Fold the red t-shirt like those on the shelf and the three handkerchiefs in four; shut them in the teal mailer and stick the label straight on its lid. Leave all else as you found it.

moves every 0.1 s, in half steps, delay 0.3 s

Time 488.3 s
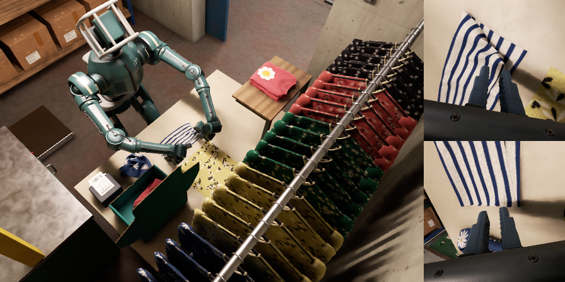C557 R453866455459584535564554445016e403804443 L492865492456584533572554457016e489795540

hold
hold
R504500502502490496530 L492500509492512499530
R507498502504482489500 L486498517485522497500
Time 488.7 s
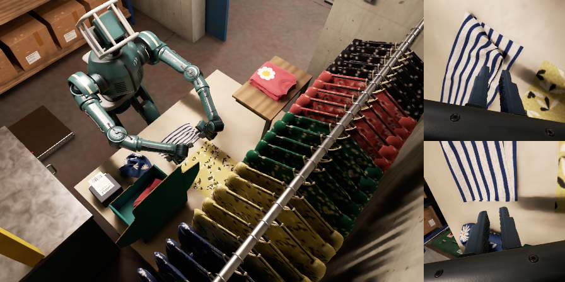C557 R455863454459584535564554445016e404803444 L494861491456584533572554457016e488795538

R507496502503480485500 L483496520480526496500e532458543
R506496500503480485500 L482496519480528496500e524458540
R507496499504478486500 L482496519482528497500
R508496501504478483500 L482496519482526497500
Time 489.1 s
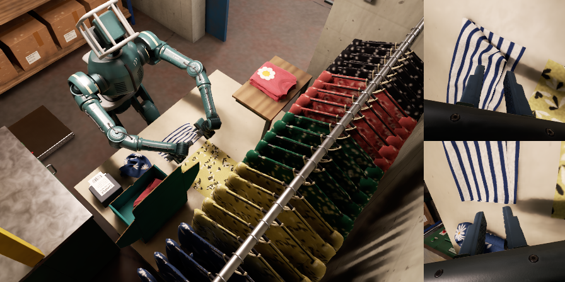C557 R456862454461586532573550454033e404802443 L492861493462588530566548443037e493789546

R510496502504480483500 L482496519480526499500
R508496501504480486500e492488494 L482496516482528497500
R508498501504480486500 L483496517480528496500
R508496501503480485500 L482496519480526496500
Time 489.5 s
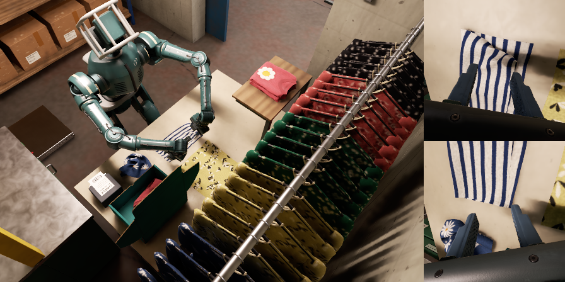C557 R458861455467590529585542468046e402802442 L487860497470592524553537424046e497783555

R507496502503480485500 L480494517482526497500
R507496502504478486500 L482496516482528497500e509484532
R508498503504478486500 L481498514483528496500e507486526
R511502506501478486500 L479500513486528496500e504488520
